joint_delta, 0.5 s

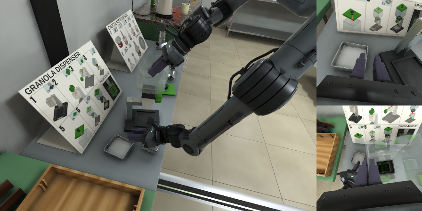R joints 41 -4 -72 83 -21 -77 -98, 488 192 325, 61 18 -77, 25 -97 -3, 7. L joints 39 33 -121 53 43 -19 -87, 527 292 63, 86 -17 -48, -20 -98 0, 24. Torso joints 613. Base. Camera 390 758 667, 8 -75 -66, -97 -20 11

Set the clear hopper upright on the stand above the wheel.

R498450533425471485472493 B500500500
